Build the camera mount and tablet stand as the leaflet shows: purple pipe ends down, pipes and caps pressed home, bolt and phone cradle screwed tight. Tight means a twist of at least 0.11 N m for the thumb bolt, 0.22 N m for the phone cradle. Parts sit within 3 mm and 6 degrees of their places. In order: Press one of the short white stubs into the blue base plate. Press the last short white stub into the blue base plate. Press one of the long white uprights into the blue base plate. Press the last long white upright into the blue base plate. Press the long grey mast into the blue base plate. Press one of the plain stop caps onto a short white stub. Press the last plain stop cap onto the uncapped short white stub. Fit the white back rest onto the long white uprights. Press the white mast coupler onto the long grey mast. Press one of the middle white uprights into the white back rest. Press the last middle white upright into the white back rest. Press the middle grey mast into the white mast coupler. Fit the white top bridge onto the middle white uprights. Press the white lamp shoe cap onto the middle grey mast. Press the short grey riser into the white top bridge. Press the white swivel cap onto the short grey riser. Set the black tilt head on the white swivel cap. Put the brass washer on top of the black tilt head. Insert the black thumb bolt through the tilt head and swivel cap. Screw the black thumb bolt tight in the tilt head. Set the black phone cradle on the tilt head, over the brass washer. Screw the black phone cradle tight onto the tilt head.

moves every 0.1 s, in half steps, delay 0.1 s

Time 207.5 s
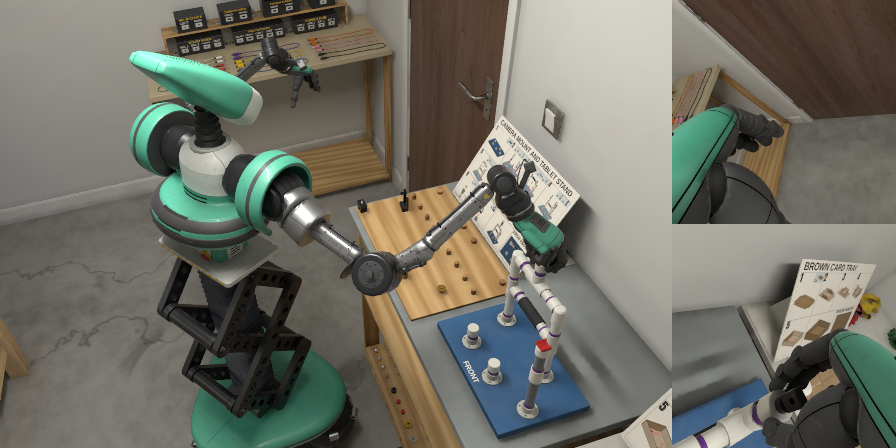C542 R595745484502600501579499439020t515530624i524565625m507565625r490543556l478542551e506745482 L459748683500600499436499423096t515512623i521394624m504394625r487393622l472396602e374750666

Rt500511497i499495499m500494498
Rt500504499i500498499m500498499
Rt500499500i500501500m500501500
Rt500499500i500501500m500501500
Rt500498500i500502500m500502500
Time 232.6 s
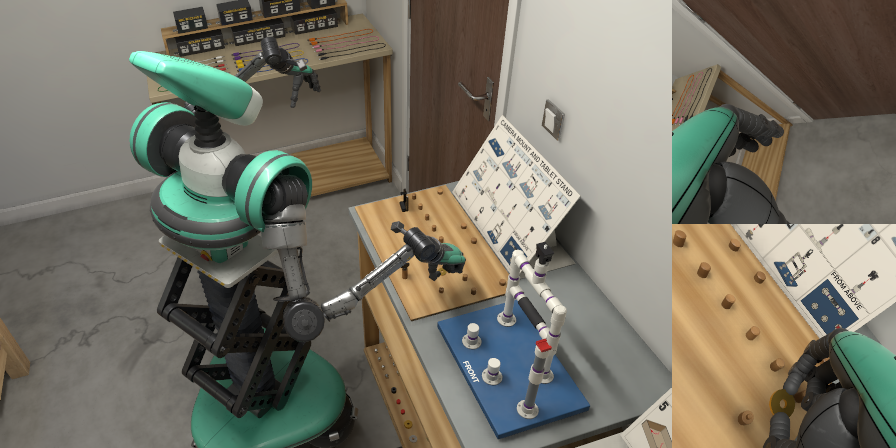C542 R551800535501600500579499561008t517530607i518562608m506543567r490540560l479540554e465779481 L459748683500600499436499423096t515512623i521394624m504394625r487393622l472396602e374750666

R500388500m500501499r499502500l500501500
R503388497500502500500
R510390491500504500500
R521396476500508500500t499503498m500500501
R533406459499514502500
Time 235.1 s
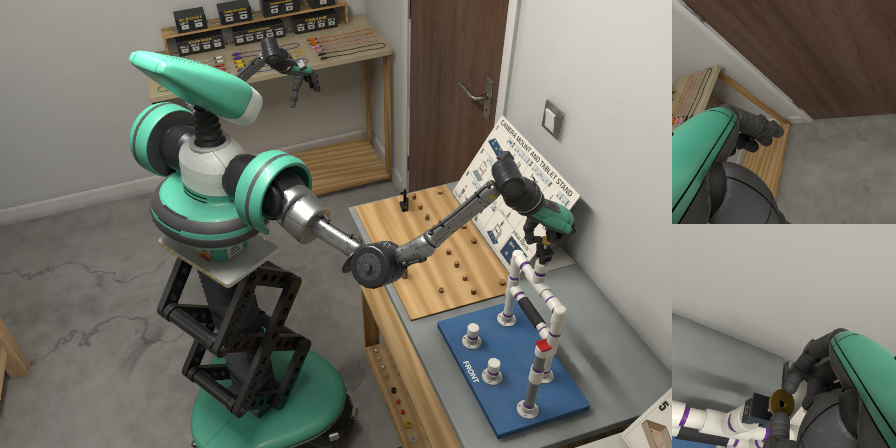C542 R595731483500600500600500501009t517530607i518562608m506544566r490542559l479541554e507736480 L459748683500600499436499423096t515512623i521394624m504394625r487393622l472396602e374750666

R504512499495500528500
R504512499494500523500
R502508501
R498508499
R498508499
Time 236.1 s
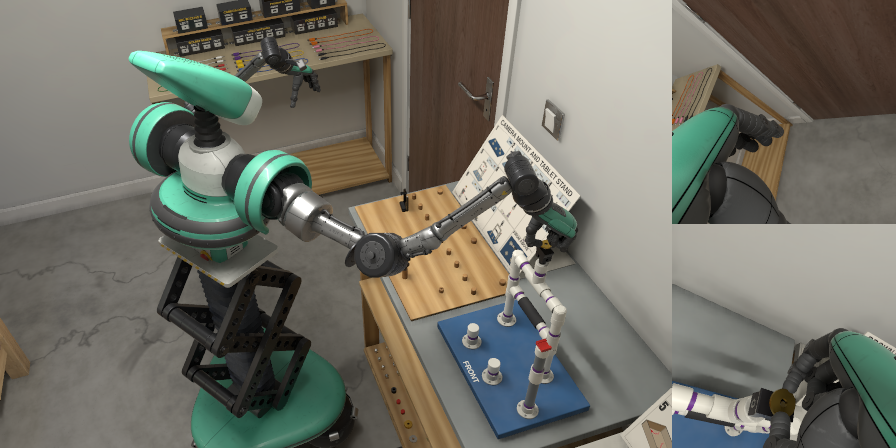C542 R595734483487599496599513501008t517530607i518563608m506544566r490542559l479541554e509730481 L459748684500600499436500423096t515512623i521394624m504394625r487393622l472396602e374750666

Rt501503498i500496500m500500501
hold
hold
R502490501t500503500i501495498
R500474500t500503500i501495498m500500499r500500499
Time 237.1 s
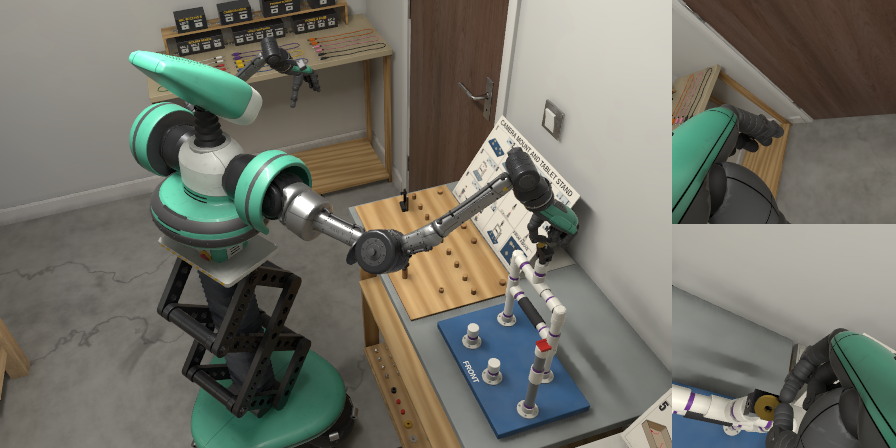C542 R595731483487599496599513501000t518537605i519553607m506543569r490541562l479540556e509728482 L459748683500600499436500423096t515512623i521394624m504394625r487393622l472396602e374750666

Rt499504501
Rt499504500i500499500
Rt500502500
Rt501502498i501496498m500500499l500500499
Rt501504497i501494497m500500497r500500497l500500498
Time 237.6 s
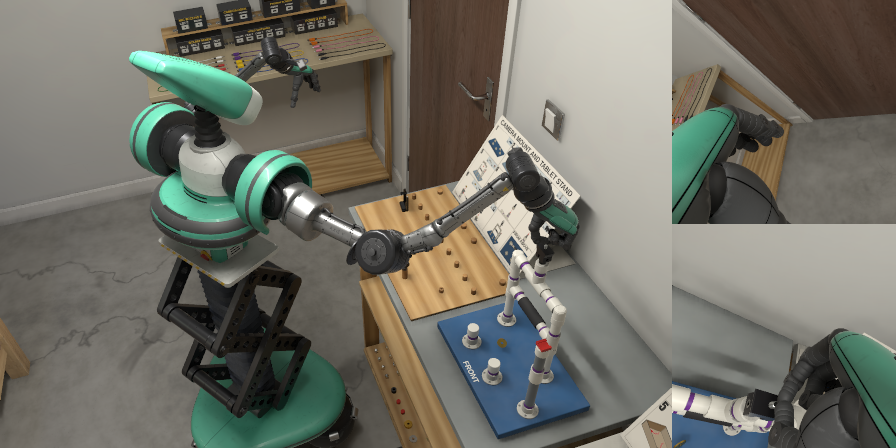C542 R595731483487599496599513501000t517540607i519552608m506543574r490541566l479539560e509728482 L459748683500600499436499423096t515512623i521394624m504394625r488393622l472396602e374750666

Rt501506496i501493496l501500497
Rm500500497r500500497
R494492500501496498500t501504497i501496497
R480480502501488496500t500495500i500506500m500500501r500500501l500500501
R463476502501478496500t499487500i498518500m500500502r500500502
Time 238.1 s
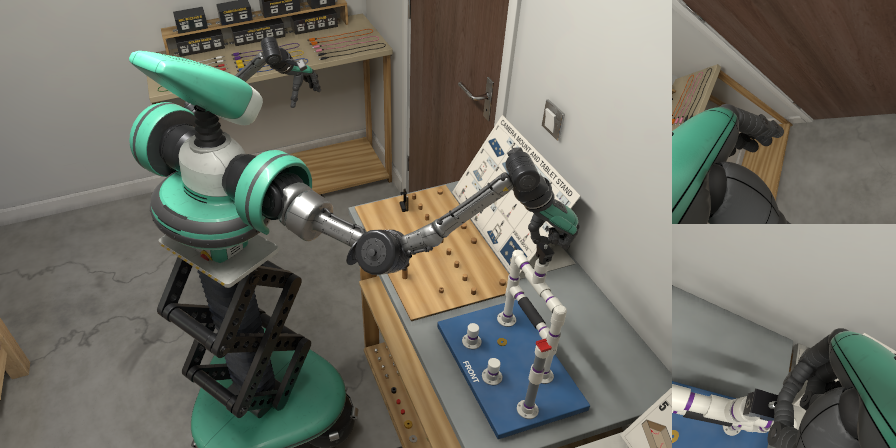C542 R594731483488599496599513503000t518540606i519550607m506543570r490541562l479539557e509729481 L459748683500600499436499423096t515512623i521394624m504394625r488393622l472396602e374750666

R449486501504470495500t498482501i497522501m500500502l500500502
R440496503504464493500t499486500m500500502r500500502l500500502
R436500501505460491500t500492500m500500502r500500502
R435502503504460493500
R437506504506460494500t500499500i500500499
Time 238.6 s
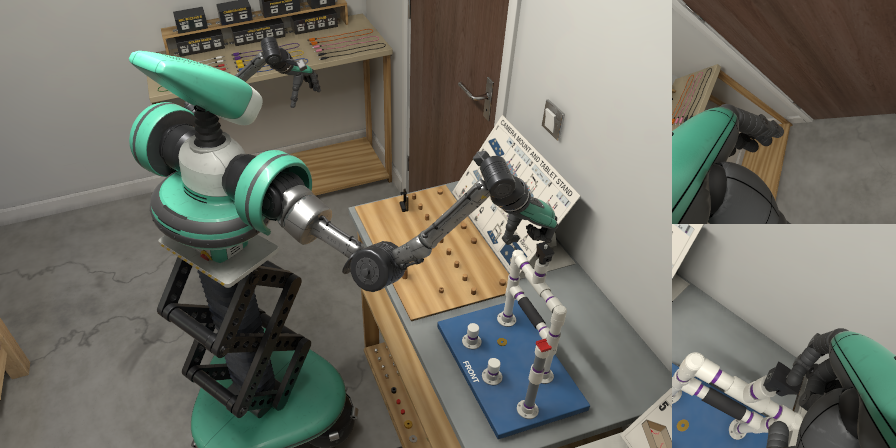C542 R582728483495600497596506529021t516522606i517573608m506543573r490540565l479539559e506738480 L459748683500600499436499423096t515512623i521394624m504394625r487393622l472396602e374750666

R446526505506464496500e469544487
R461564503504472495500e448552474
R478598501503484499500e431558468
R494614500e436558478
R502616501e445558494
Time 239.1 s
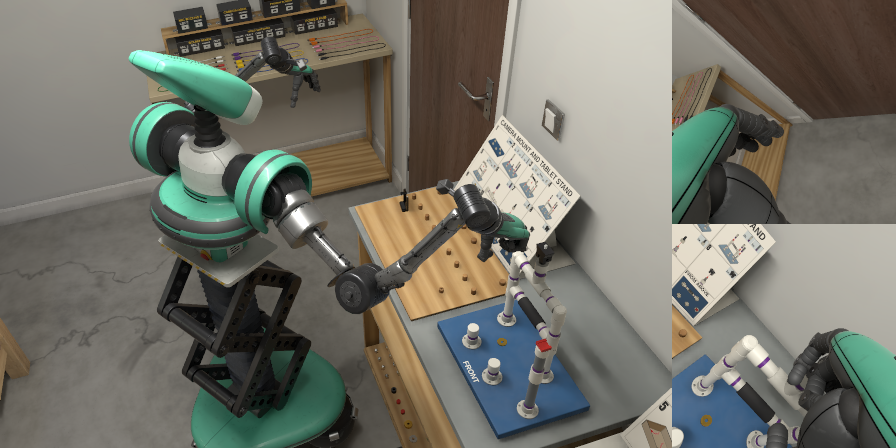C542 R571740484500600500585500553022t517521606i517573607m506543574r490540566l479539560e496752476 L459748683500600499436499423096t515512623i521394624m504394625r488393622l472396602e374750666

R504618501e452558505
R504618501
R504618501
R504616501
R504616499
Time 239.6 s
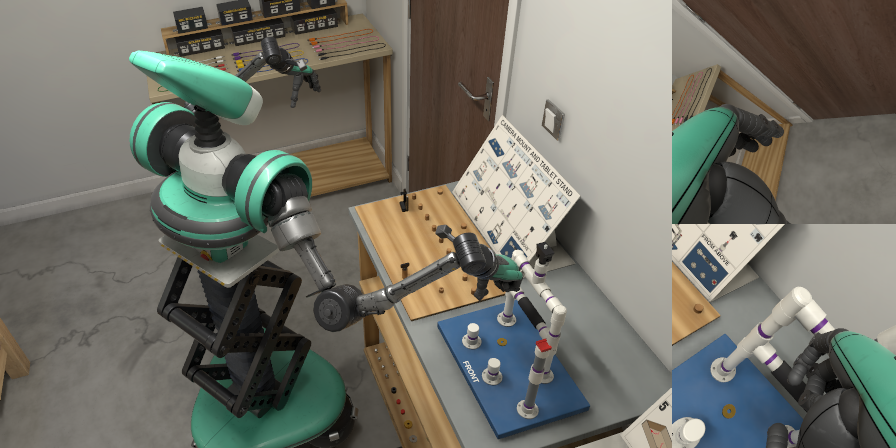C542 R572770485500600500584500554022t517521606i517573607m506543574r490540566l479539560e483766476 L459748683500600499436499423096t515512623i521394624m504394625r487393622l472396602e374750666

R506612500
R506600502
R508590503
R508580501
R510572501
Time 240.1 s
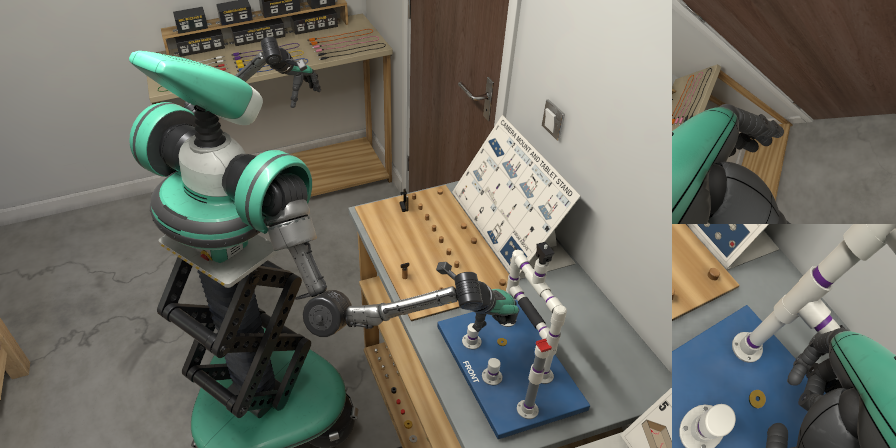C542 R573798485499600500584500554022t516521606i517573607m506543574r490540566l479539560e476774480 L459748683500600499436500423096t515512623i521394624m504394625r487393622l472396602e374750666

R511562504
R509544503
R506522502
hold
hold
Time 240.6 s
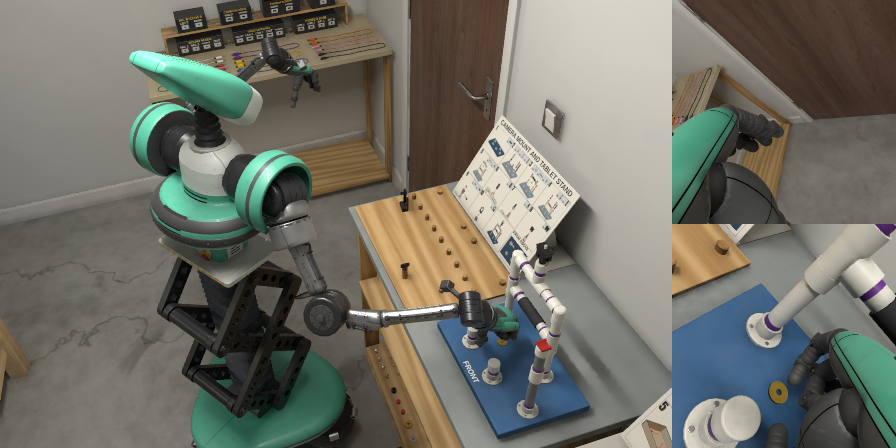C542 R576812486500600500584500554022t517521606i517573607m506543574r490540566l479539560e476777483 L459748683500600499436499423096t515512623i521394624m504394625r487393622l472396602e374750666

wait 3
R501500498
hold
R501498498
hold
hold
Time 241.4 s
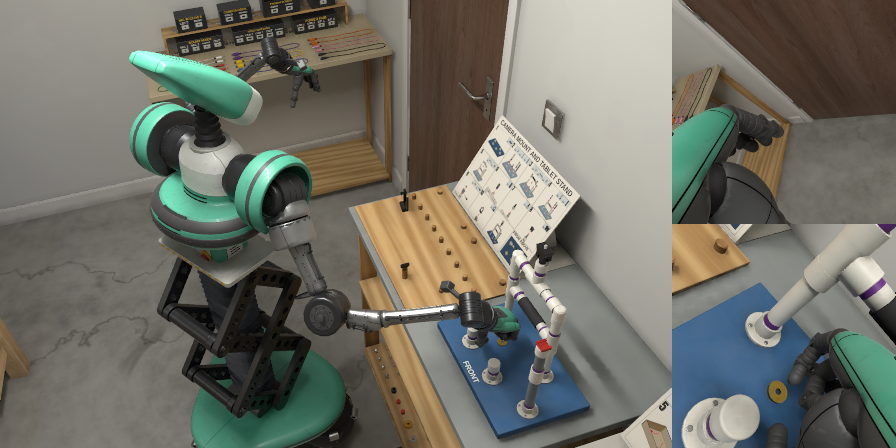C542 R576812485500600500584500554022t516521606i517573607m506543574r490540566l479539560e476777483 L459748683500600499436499423096t515512623i521394624m504394625r487393622l472396602e374750666

R509512503
R521526507
R527530507
R525524507
R518518504
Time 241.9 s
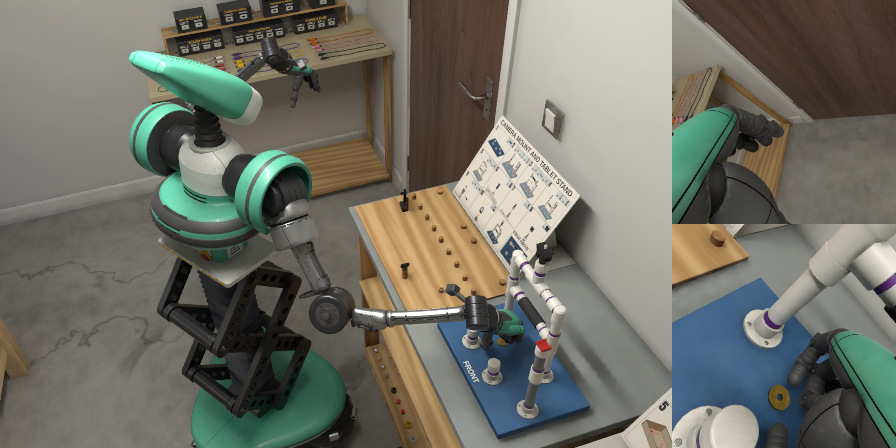C542 R580817487499600500584500554022t516521606i517573607m506543574r490540566l479539560e480776485 L459748683500600499436499423096t515512623i521394624m504394625r487393622l472396602e374750666

R513516505
R508516503
R506516502
R502510501
hold
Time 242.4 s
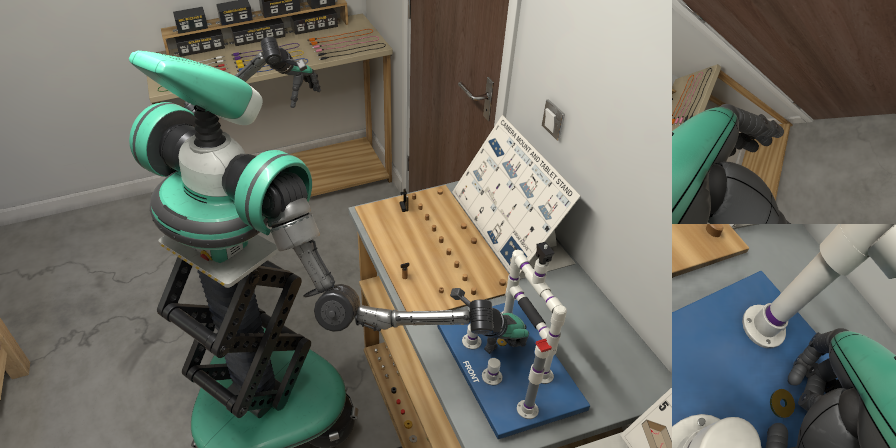C542 R583821487500600500584500554022t516521606i517572607m506543574r490540566l479539560e482776486 L459748683500600499436500423096t515512623i521394624m504394625r487393622l472396602e374750666

Ri500500501
R500502500
Rt500503500i500498501
Rt501505501i501496501
hold
Rt500503500i500495500
Rt500502500i500495500
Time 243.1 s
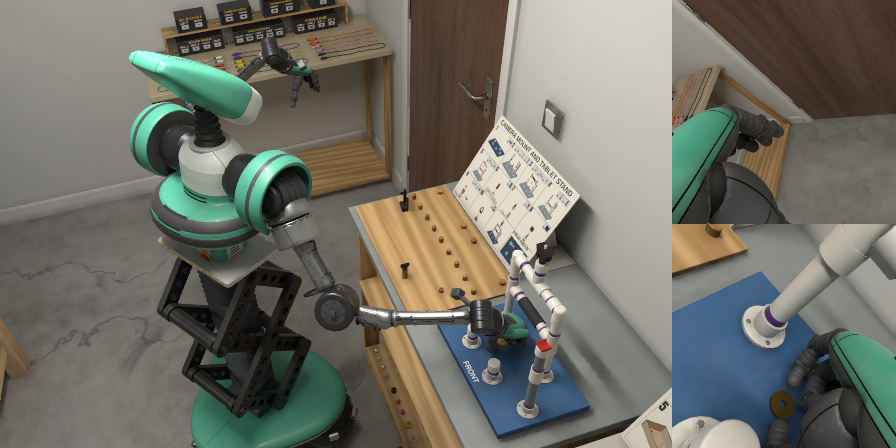C542 R583821487500600500584500554016t517525607i518569608m506543574r490540566l479539560e482776486 L459748683500600499436499423096t515512623i521394624m504394625r487393622l472396602e374750666

Ri500495500
Rt501502500i501496501
Rt501503500i501496501
Rt500504500i500495500
Rt500504500i500495500
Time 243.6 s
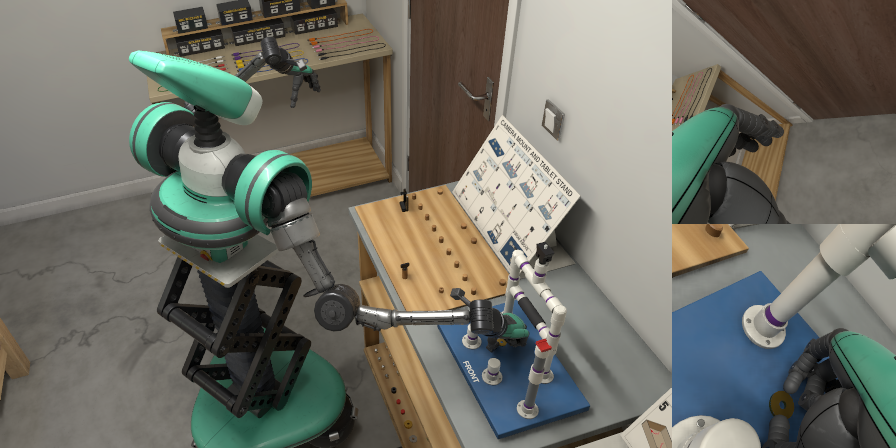C542 R583821487500600500584500554010t517528606i518563608m506543574r490540566l479539560e482776486 L459748683500600499436499423096t515512623i521394624m504394625r487393622l472396602e374750666

Rt500501499i500498499r500500499
Rt501503498i501497498m500500497r500500497l500500498
Rl501500497
Rt500503498m500500497r500500497
Rm500500497r500500497l501501497
hold
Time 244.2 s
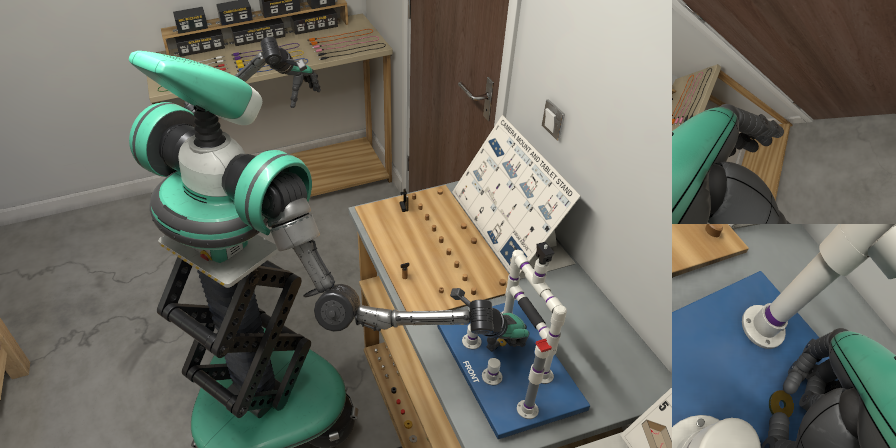C542 R583821487500600500584500554009t518529607i518563608m507543571r490540563l479539557e482776486 L459748683500600499436500423096t515512623i521394624m504394625r487393622l472396602e374750666

Rm500500497r500500497l500500498
Rm500500497r500500497l500500498
hold
Rm500501498r500501498l500501498
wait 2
R500500500m500500499r500501499l500501500
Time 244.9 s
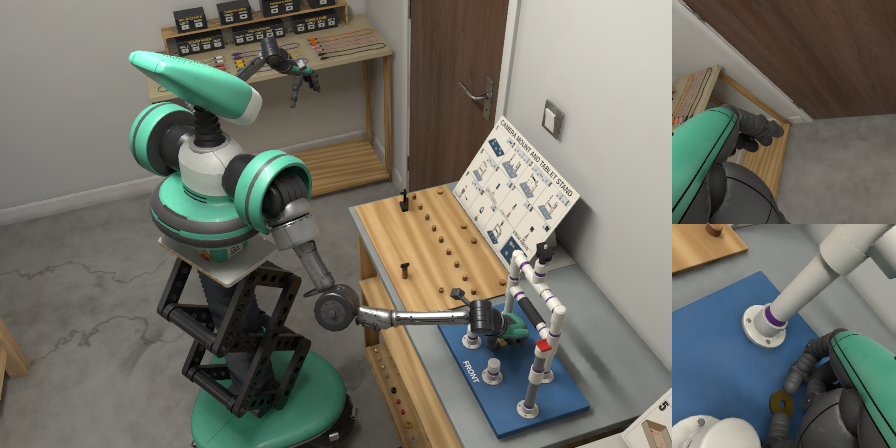C542 R583821487500600500584500554010t518529606i518563608m507544565r490541558l479540552e482776486 L459748683500600499436500423096t515512623i521394624m504394625r487393622l472396602e374750666

R500494500
R498488499
R494484498
R490482499
R486482497
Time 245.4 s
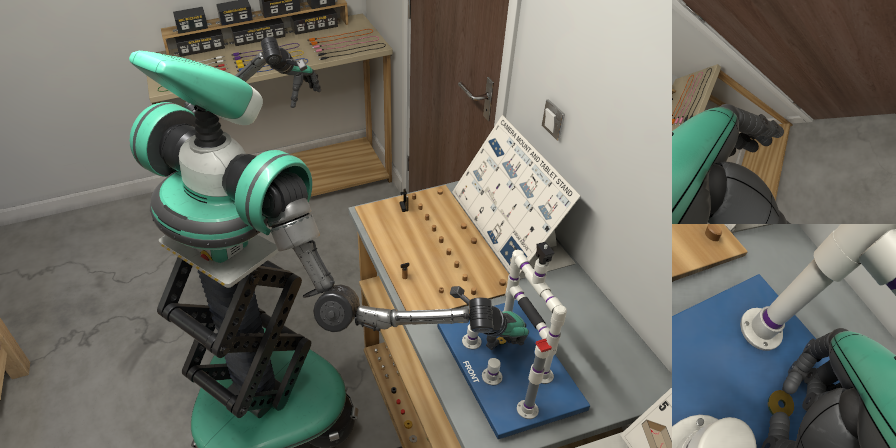C542 R582819487500600500584500554009t518529606i518563608m507544565r490542557l478541552e481776486 L459748683500600499436499423096t515512623i521394624m504394625r488393622l472396602e374750666

R482480496
R481480493
R481478493
R479476495
R486484497
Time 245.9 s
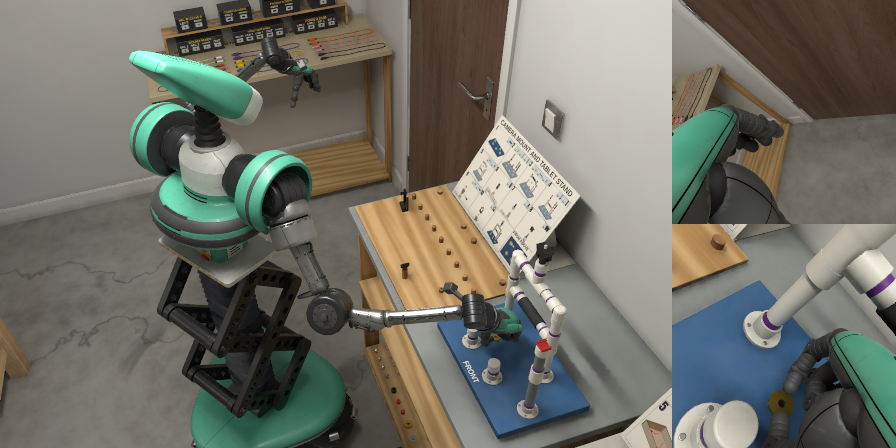C542 R577813486500600500584500554009t518529606i518563608m507544565r490542557l478541552e477777483 L459748683500600499436499423096t515512623i521394624m504394625r487393622l472396602e374750666

R494494498
hold
hold
R494472498
R488444498498500499500
R486422497
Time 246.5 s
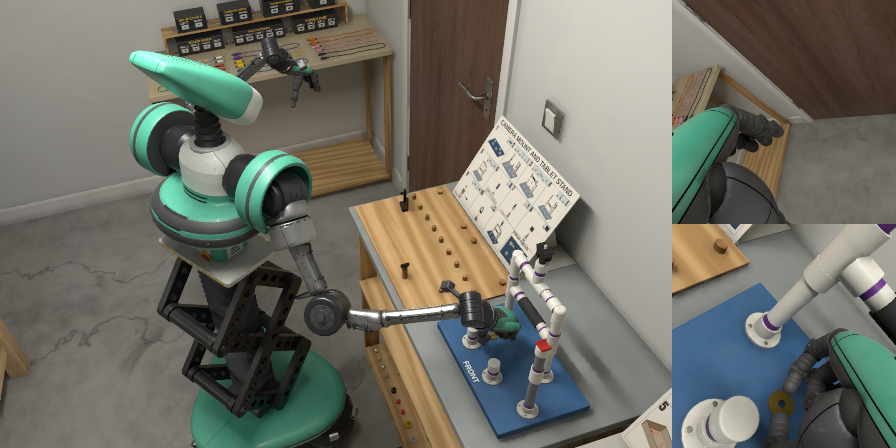C542 R576810485500600500584500553009t518529606i518563608m507544565r490542557l478541552e476777483 L459748683500600499436499423096t515512623i521394624m504394625r487393622l472396602e374750666

R488414498
R490400499
R492388499
R492384499502500501500
R494384498504502501500
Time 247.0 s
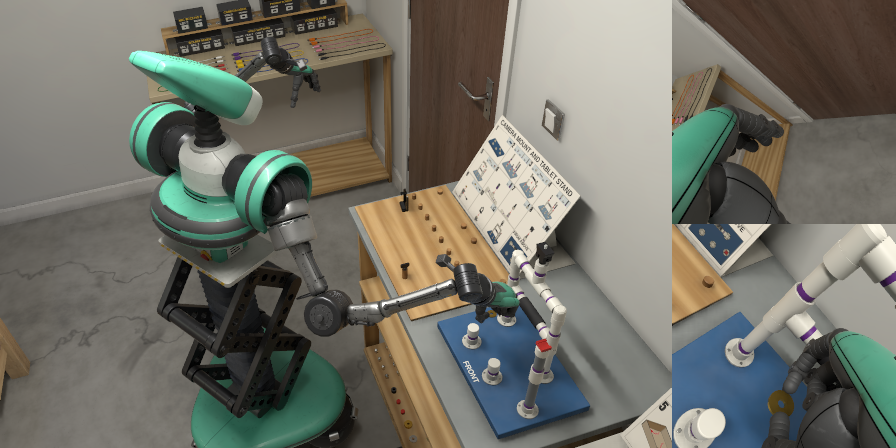C542 R573787485501600499585500553009t518530606i518563608m507544565r490542557l478541552e478772479 L459748683500600499436499423096t515512623i521394624m504394625r487393622l472396602e374750666

R494384498506508502500
R496382499506512502500t499501499i501495497
R498384499508518501500e538452488
R500384500512520502500
R500384500512522502500
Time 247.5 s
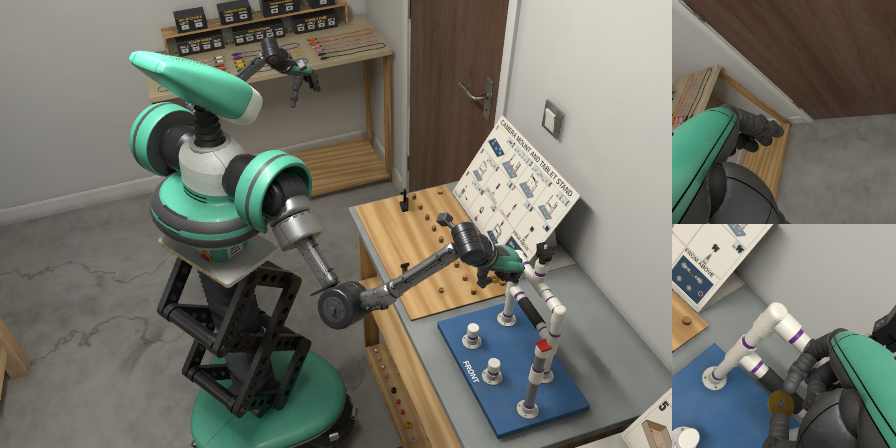C542 R572756484500600504589498546010t518529607i518563607m507544565r490542557l478541552e488761475 L459748683500600499436499423096t515512623i521394624m504394625r488393622l472396602e374750666

R503384499512522502500
R524396498510520501500
R550414496510518501500
R582452494506512500500
R600488492
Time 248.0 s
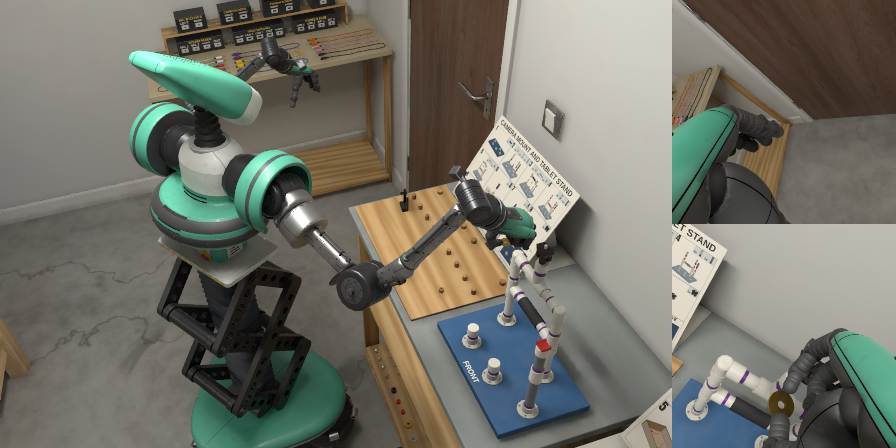C542 R578727484500599515596495527010t517529607i518563607m507544565r490542557l478541552e502741477 L459748683500600499436500423096t515512623i521394624m504394625r487393622l472396602e374750666

R591518493
R565528495
R535522495
hold
hold
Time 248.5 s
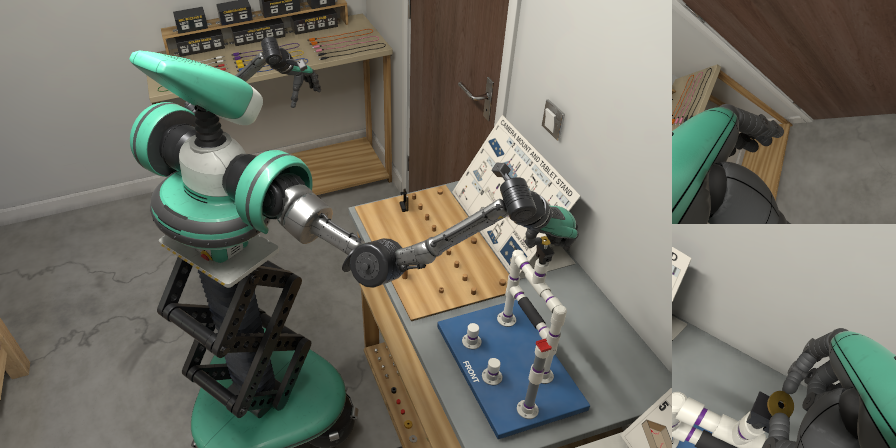C542 R595731483500599516596496526010t517529607i518563607m507544565r490542557l478541552e506733479 L459748683500600499436499423096t515512623i521394624m504394625r487393622l472396602e374750666

hold
R500502500
hold
R500502500
R500502500
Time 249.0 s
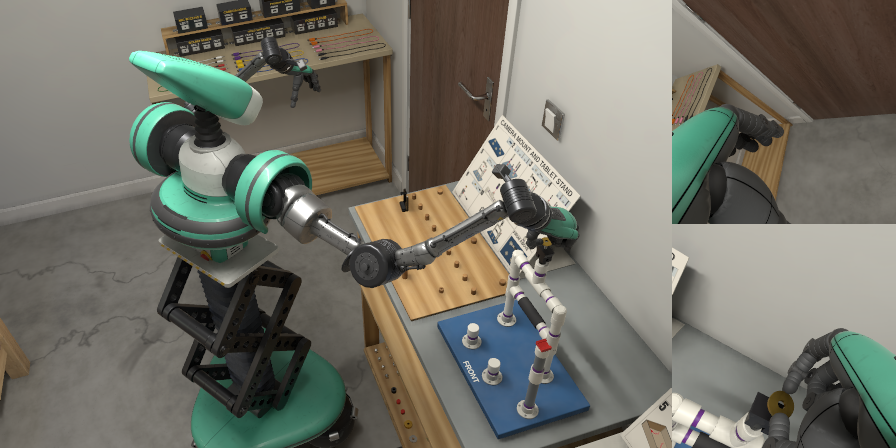C542 R595731483501599515596495526010t517529607i518563607m507544565r490542557l478541552e506734479 L459748683500600499436499423096t515512623i521394624m504394625r487393622l472396602e374750666

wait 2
R500500500
hold
R500504500
R501508503
R501510503
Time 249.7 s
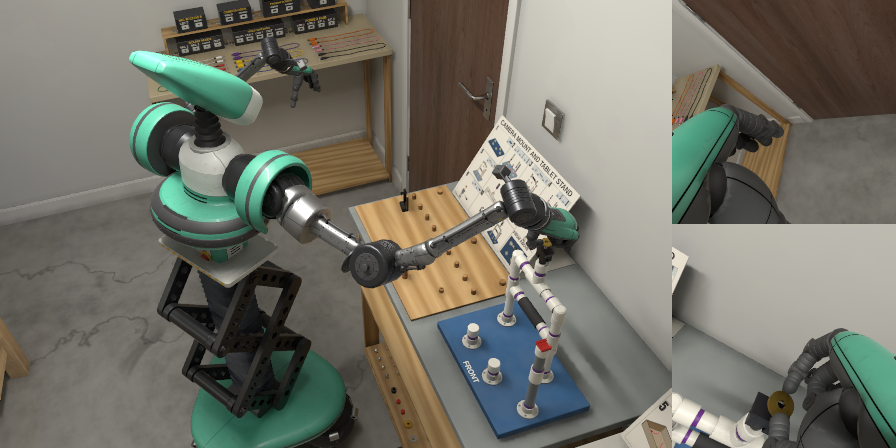C542 R596732483501599515596495526010t517529607i518563607m507544565r490542557l478541552e506734479 L459748683500600499436499423096t515512623i521394624m504394625r487393622l472396602e374750666

R500508500
R500506500
R500502500
hold
hold
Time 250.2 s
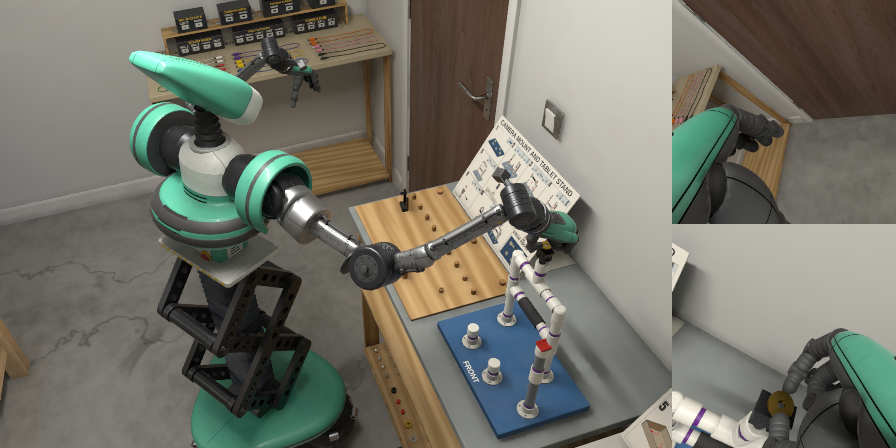C542 R596734483501599515596495526010t517529607i518563607m507544565r490542557l478541552e506735478 L459748683500600499436499423096t515512623i521394624m504394625r487393622l472396602e374750666

Rt500502498i500496499
hold
R498496499
hold
hold
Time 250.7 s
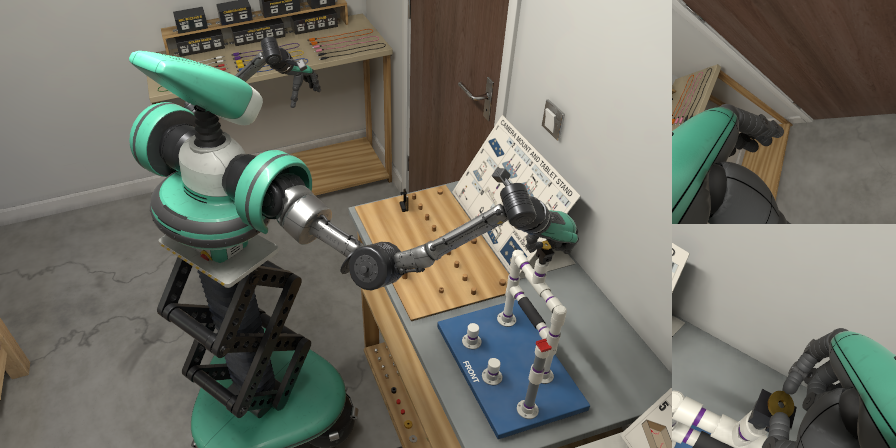C542 R596733483501599515596495526009t518529606i518563608m507544565r490542557l478541552e506735478 L459748683500600499436499423096t515512623i521394624m504394625r487393622l472396602e374750666

hold
R500500500
R500502500
hold
R500504500
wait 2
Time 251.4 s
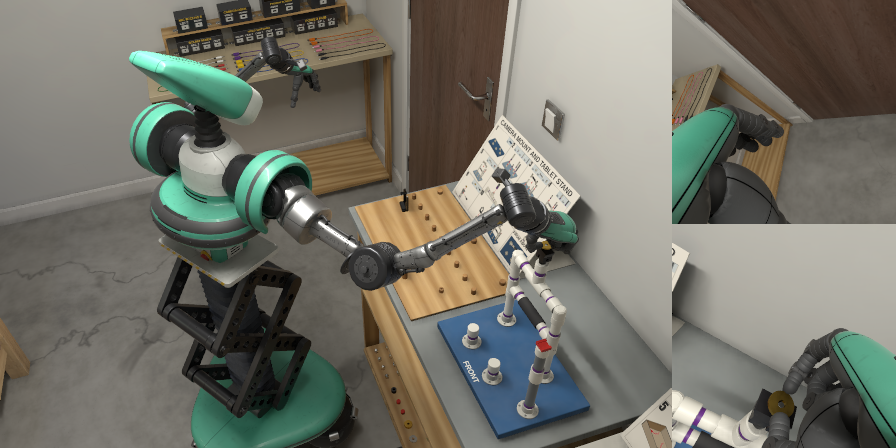C542 R596734483501599515596495526009t518529606i518563608m507544565r490542557l478541552e505736478 L459748683500600499436499423096t515512623i521394624m504394625r487393622l472396602e374750666

hold
R498502499
R498504499
R500504500
R500504500
hold
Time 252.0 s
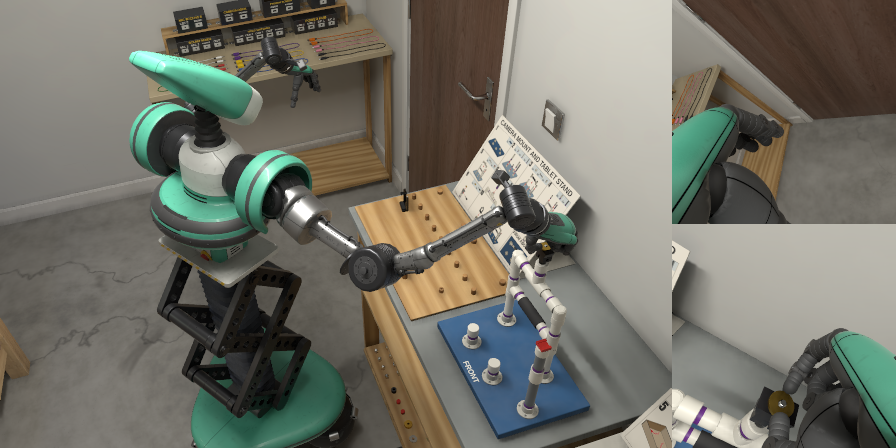C542 R596735483501599515596495526009t518529606i518563608m507544565r490542557l478541552e505736478 L459748683500600499436499423096t515512623i521394624m504394625r488393622l472396602e374750666

hold
hold
Rt499501500i500497499
Rt499500500i500499500
Rt500499500i500501500
Rt500498500i500502500
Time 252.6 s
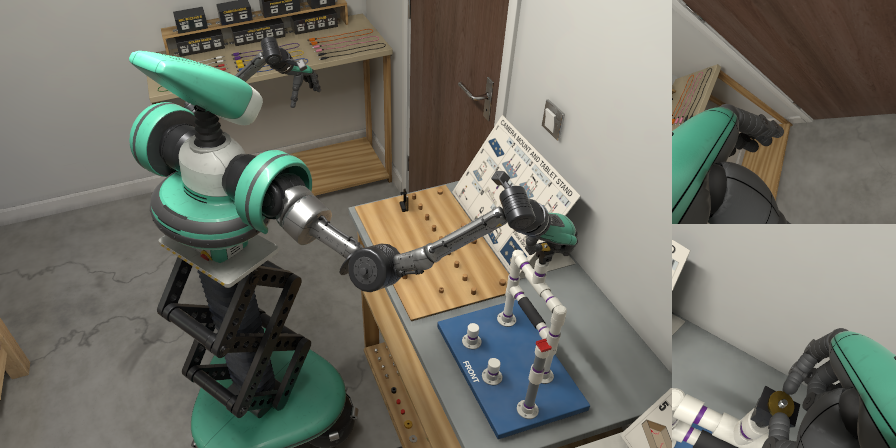C542 R596735483501599515596495526009t517529607i518563608m507544565r490542557l478541552e505736478 L459748683500600499436499423096t515512623i521394624m504394625r488393622l472396602e374750666

Rt500497500i500503500
Rt499493500i499508500m500499504r500500502l500499502
Ri499508500m500500506r500497504l500500503
Rm500500506r500499506l500498505
Rm500500505l500500503
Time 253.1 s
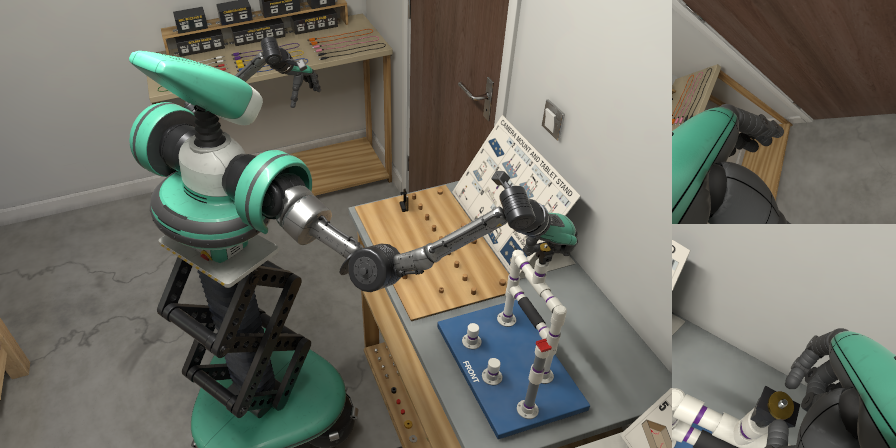C542 R596735483501599515596495526021t516522606i517571608m507544569r490540560l478541555e505736478 L459748683500600499436499423096t515512623i521394624m504394625r488393622l472396602e374750666

Rm500500504r500501503l500500502
R500488500i500500499r500500502l500500502
R500468500r500500502
R499454502
R499450502r500500501l501499501
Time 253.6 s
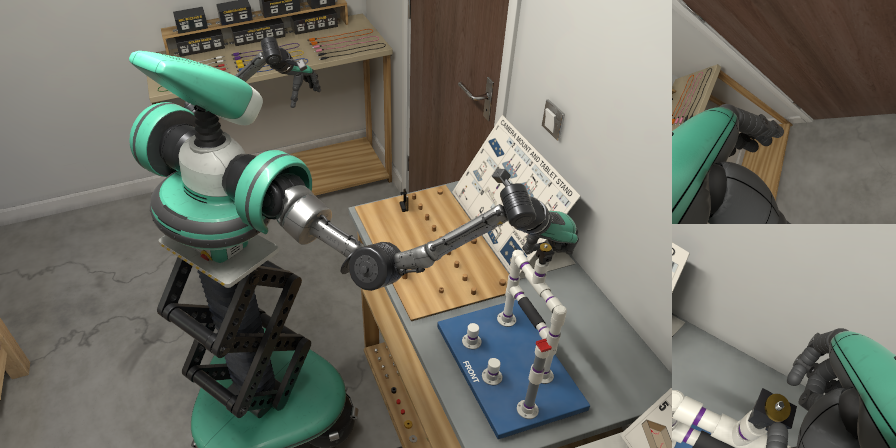C542 R596731483501599516596495526022t516521606i517572607m507544574r490541565l478540559e507733479 L459748683500600499436499423096t515512623i521394624m504394625r488393622l472396602e374750666

R498462499
hold
R500496500
hold
hold
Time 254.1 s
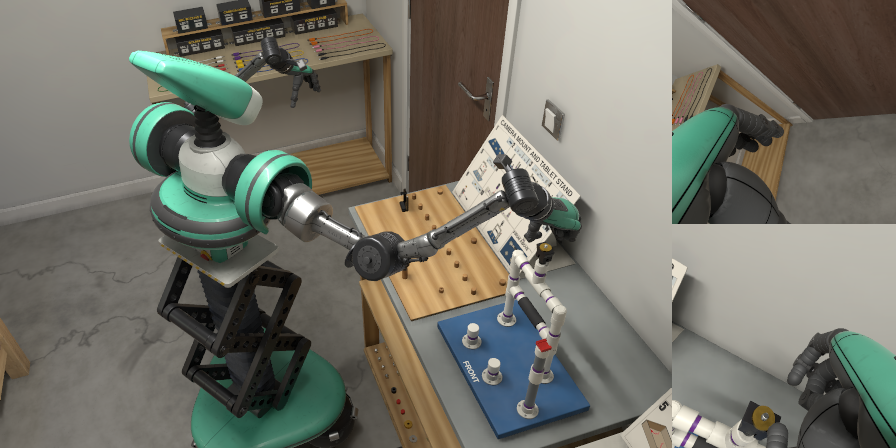C542 R596725483501599515596495526022t516521606i517572607m507544574r490541566l479539560e508729480 L459748683500600499436499423096t515512623i521394624m504394625r487393622l472396602e374750666

Rt500500501i500501502m500500501
Rt501495509i500508511m499501512
Rt501484516i501520517m498514535
Rt501473515i505528513m499537546
Rt499473507i506520506m501557536
Rt499484501i506508501m502548516
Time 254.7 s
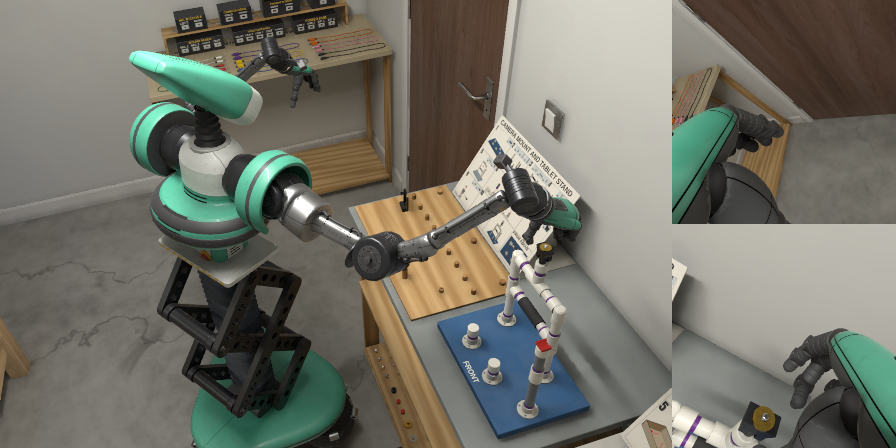C542 R596725483501599515596495526079t517496624i521602625m505578623r490541566l479539560e508729480 L459748683500600499436499423096t515512623i521394624m504394625r487393622l472396602e374750666

Rt498494499i503504499m501527502
Rt498497499m500510499
hold
Rt500498500
Rt500505501i500496501m500498500
R490486509500494500500t500514501i500488501m500492500
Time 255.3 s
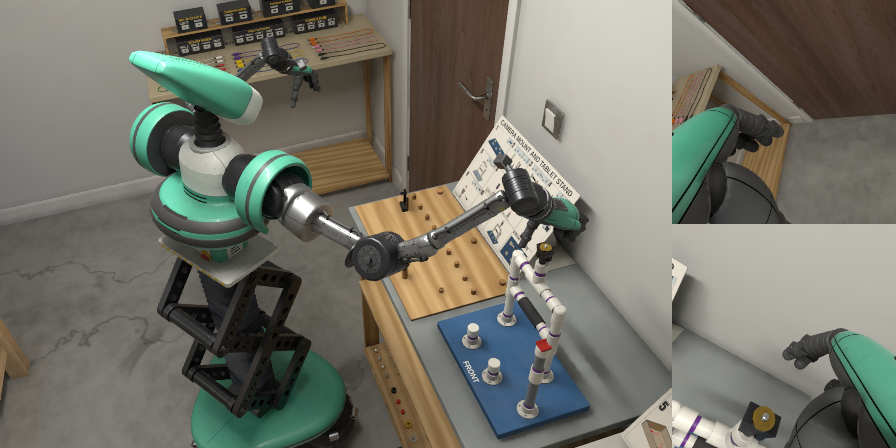C542 R596725483501599515596495526096t515488623i524606624m506606625r490541566l479539560e508729480 L459748683500600499436499423096t515512623i521394624m504394625r487393622l472396602e374750666

R478472522498486499500t500516501i500484501m500488500
R461490539497476497500t500514500i500487500m500488500e492516491
R448526552497468497500t500513500i500488500m500488500e480548485
R443554556496462499500t500513500i500487500m500488500e470566483
R442562558498460499500t500513500i500488500m500488500e469566487
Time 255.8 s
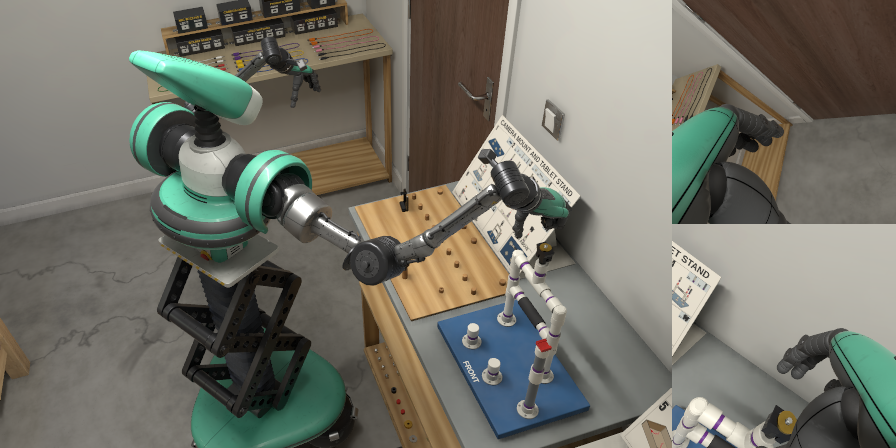C542 R589724490501599513591494541066t515508624i523587625m506591625r490541566l479539560e506734478 L459748684500600499436499423096t515512623i521394624m504394625r487393622l472396602e374750666

R442564558498460499500t500511500i500488500m500488500e466562488
R441564560498460499500t500508500i500495500m500488500
R439562560498460499500t500501500i500495500m500490500
R439562560498460499500t500502500i500497500m500495500
R441564560498460499500t501500500i500499500m501500500
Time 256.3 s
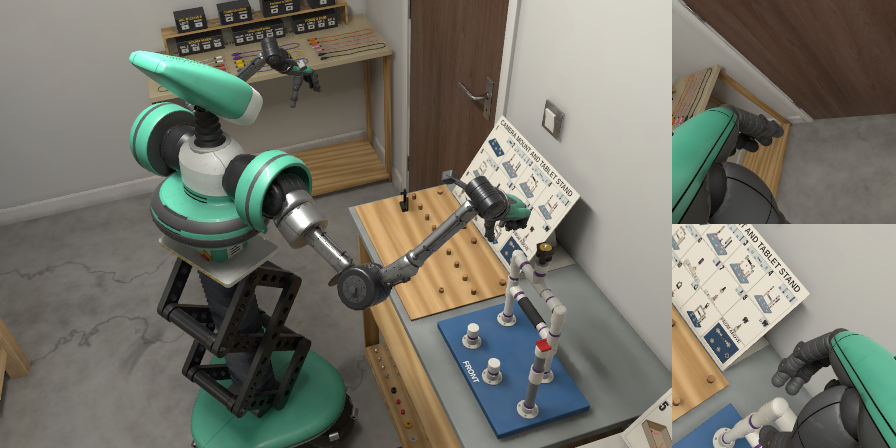C542 R572742507498600510569494572034t515522624i523571625m506571625r490541566l479539560e496752476 L459748683500600499436499423096t515512623i521394624m504394625r487393622l472396602e374750666

R441564560498460499500t500506499i500497499m500499499r500500498l500500498
R441564560499460497500t500502500i500499500m500499500r499500500l500501500
R439562561499460497500t500502500i500499500m500498500l500501500
R439562561498460499500t500499501i500501501m500500501r500500501l500500501e468532502
R441562560498460499500
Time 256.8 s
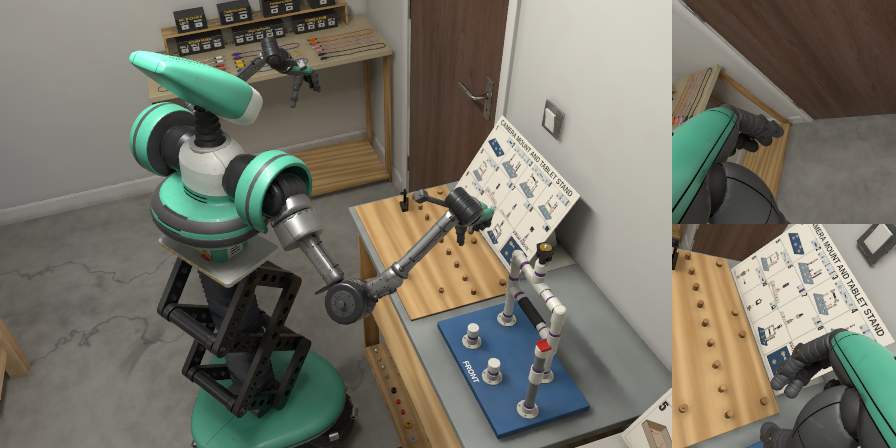C542 R558756521498600507543495590029t515525624i524569625m506570625r490540565l479540559e489762477 L459748683500600499436499423096t515512623i521394624m504394625r487393622l472396602e374750666

R441564560498460499500
R441564560496462499500m500499500
R439562560496462499500
R441562560499460497500
R441564560499460497500
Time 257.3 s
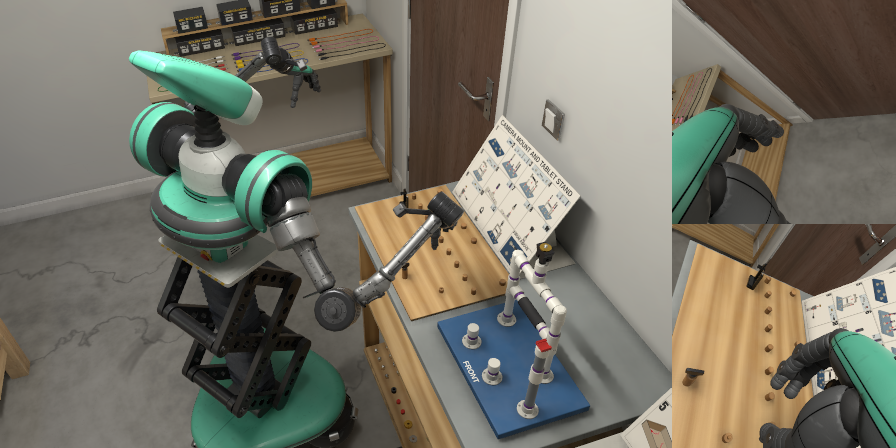C542 R541774537498600502506498600030t515524625i524570626m506569626r490540566l479539559e481769478 L459748683500600499436499423096t515512623i521394624m504394625r487393622l472396602e374750666

R442566558498462499500
R448576552498466499500
R458588543499472497500
R472586526501482498500
R485574512500492500500
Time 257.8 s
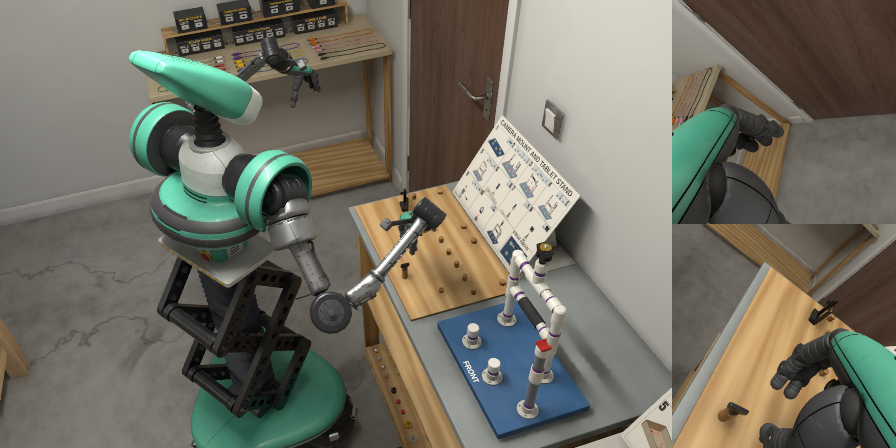C542 R528794551500600500475500597030t515524625i524570626m506569626r490540566l479539559e476773479 L459748683500600499436499423096t515512623i521394624m504394625r487393622l472396602e374750666

R496546505e489502496
hold
hold
hold
R499516497500498500500
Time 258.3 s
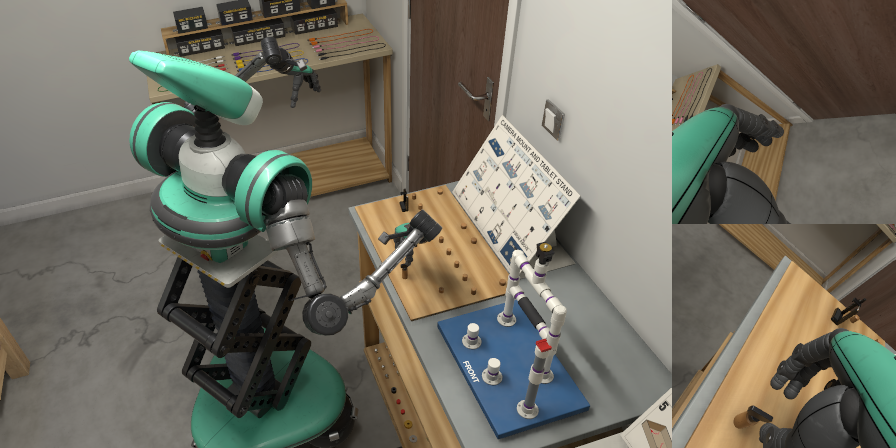C542 R527802552500600500474500596030t515524625i524570626m506569626r490540566l479539560e475773478 L459748683500600499436499423096t515512623i521394624m504394625r487393622l472396602e374750666

R499532497500494500500
R499538497
R501532498
R501520498
hold
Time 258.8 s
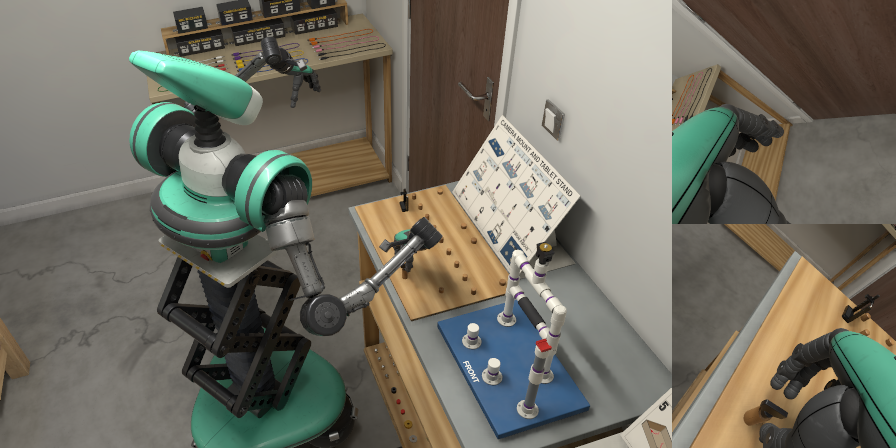C542 R527809551500600500471500596030t515524625i524570626m506569626r490540566l479539560e473774478 L459748683500600499436499423096t515512623i521394624m504394625r487393622l472396602e374750666

hold
hold
Rt500506500i500494500m500495500
hold
Rt500506500i500493500m500494500
Rt500505500i500493500m500494500
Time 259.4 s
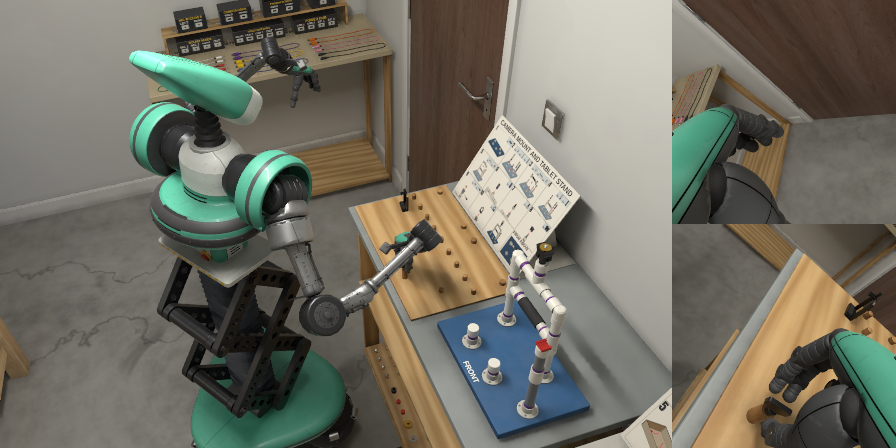C542 R527810551500600500471500596020t515529625i524564626m506565626r490540566l479539560e473774478 L459748683500600499436499423096t515512623i521394624m504394625r487393622l472396602e374750666

Rt500505500i500493500m500494500
Rt500505500i500493500m500494500
Rt500506500i500493500m500494500
Rt500506499i500493499m500494499
Rm500494499
